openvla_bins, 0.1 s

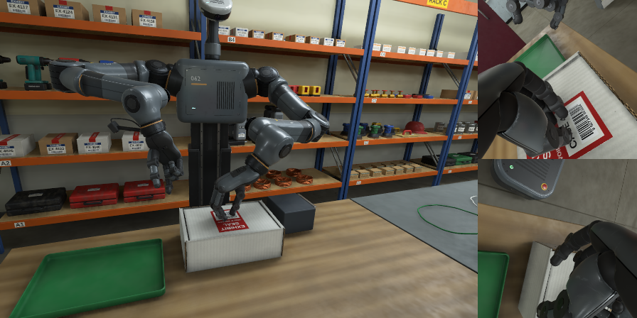R -193 69 675, 17 92 -36, 32 30 90, 31, tips 16 14 123, 26 79 125, 6 44 75, -13 40 66. L -31 138 691, -9 95 30, 96 0 29, 12, tips 17 -32 124, 25 -61 125, 6 -61 124, -14 -61 121. Base. Camera 439, 4 -96 -29

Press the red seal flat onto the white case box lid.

121 127 125 130 127 130 83 128 128 128 128 128 128 128 128 128 128 128 128 129 127 128 128 128 128 31 128 128 128 128 128 128 128 128 128 128 128 128 128 128 128
